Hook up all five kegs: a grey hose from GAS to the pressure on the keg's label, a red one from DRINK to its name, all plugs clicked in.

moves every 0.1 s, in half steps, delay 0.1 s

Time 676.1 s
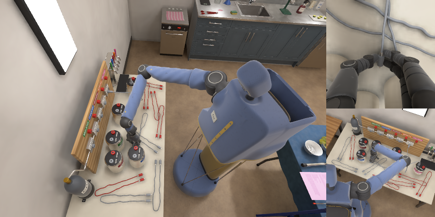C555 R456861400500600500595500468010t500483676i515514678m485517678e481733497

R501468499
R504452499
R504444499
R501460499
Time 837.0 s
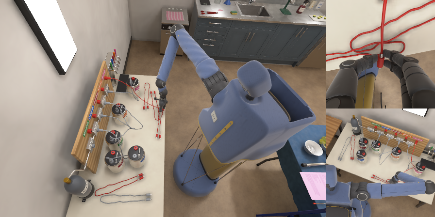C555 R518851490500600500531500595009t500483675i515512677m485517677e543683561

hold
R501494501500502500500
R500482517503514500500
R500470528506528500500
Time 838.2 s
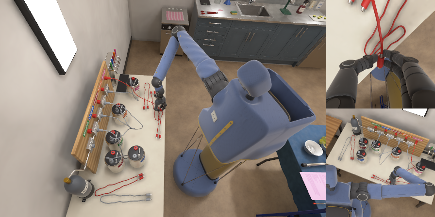C555 R514839482505600499582497557009t500483675i515512677m485517677e545686562

R493466515500530500500e471406475
R497466517500530500500e482420478
R489458508497538503500e492422480
R472442483490558504500e504424485
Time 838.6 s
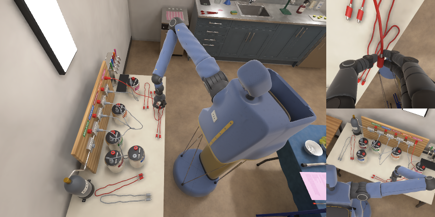C555 R512832485504600498593497537009t500483675i515512677m485517677e538667557

R458426465486576503500e513424487
R451420467484586501500e521428488
R447420474486588500500e526436489
R438422474487586498500
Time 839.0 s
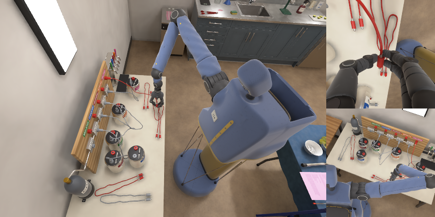C555 R503819481498599489599500486009t500483675i515512677m485517677e540651553

R431424472487586496500
R425430472486586494500
R421436470485586493500e511498506
R420442472482586493500e511508509
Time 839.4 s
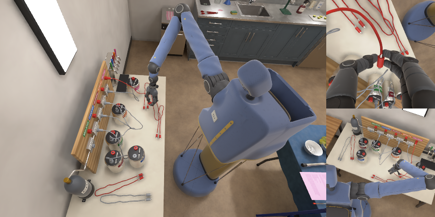C555 R490805475492598483577495436009t500483675i515512677m485517677e545643553

R421448479479584495500e518516513
R427456485475582500500e529518519
R434462495470580504500e532502513
R446470508467576507500e538492511
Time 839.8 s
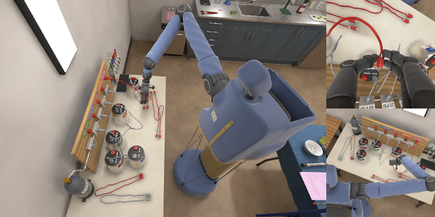C555 R471792470482595475517478404009t500483675i515512677m485517677e548645555

R454476522464574509500e551490515
R464484535460570511500e558492516
R475492549456566512500e559494515
R483498563453562512500e555496514
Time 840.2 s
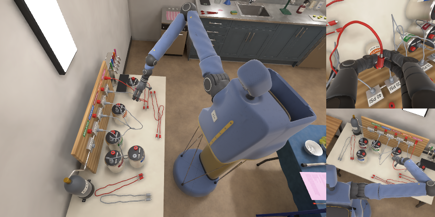C555 R459787474462586467469454417009t500483675i515512677m485517677e558643557

R492500575450560512500e549500514
R501500585449558513500
R511502595447556515500
R520502604446556516500
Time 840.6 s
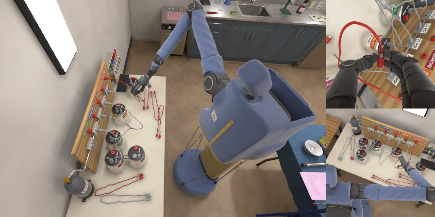C555 R456787489439569461445428458009t500483675i515512677m485517677e568642560

R524500611445554515500
R526500616443552516500
R525504618443552516500
R522506618443552516500
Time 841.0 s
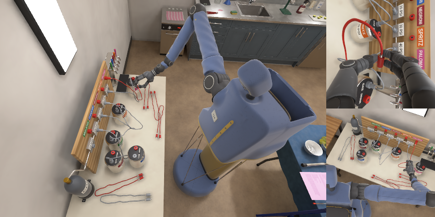C555 R458786509421550464445417506009t500483675i515512677m485517677e575648563

R517506618440550516500
R507512613440550516500
R493518605440550516500
R474524592440548516500
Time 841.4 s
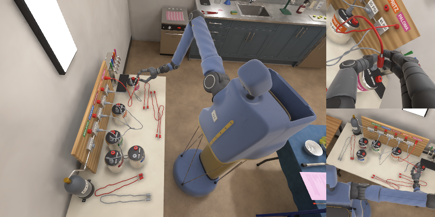C555 R461788537405526481468430563009t500483675i515512677m485517677e574661567

R459528576440546513500
R452532557443544513500
R456530537449540510500
R463528519453536509500
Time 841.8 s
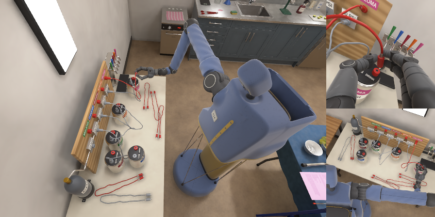C555 R453794554401514503498463593009t500483675i515512677m485517677e568678568

R472522508462530506500
R489512503479518504500
hold
R506496500
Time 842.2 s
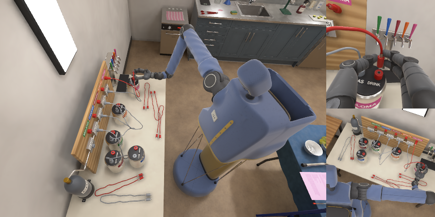C555 R446798558402512519518490598009t500483675i515511677m485517677e563687568

hold
hold
hold
hold
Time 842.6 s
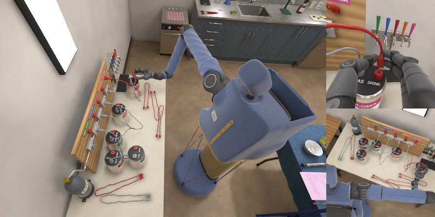C555 R446798558403512520519490598009t500483675i515511677m485517677e563687568

hold
hold
R503496497
hold
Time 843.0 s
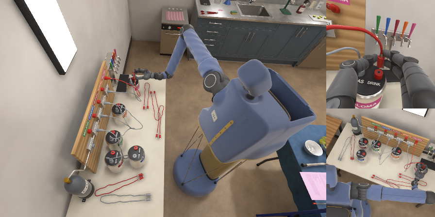C555 R446798558403512520519490598009t500483675i515511677m485517677e563687568

hold
hold
hold
hold
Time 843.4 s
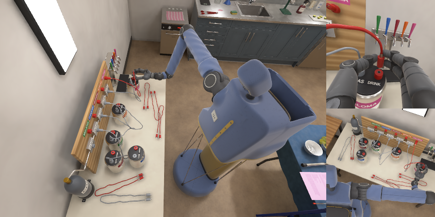C555 R446798558403512520519490598009t500483675i515511677m485517677e563687568

hold
hold
hold
hold
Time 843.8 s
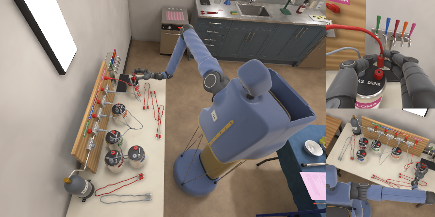C555 R446798558403512520519490598009t500483675i515511677m485517677e563687568

hold
hold
hold
hold
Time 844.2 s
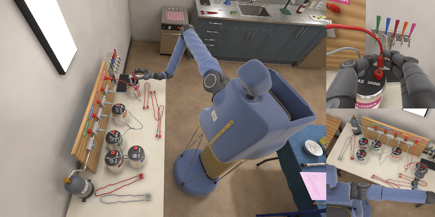C555 R446798558403512520519490598009t500483675i515511677m485517677e563687568

hold
hold
R503498500499500499500
R503500500497500497500
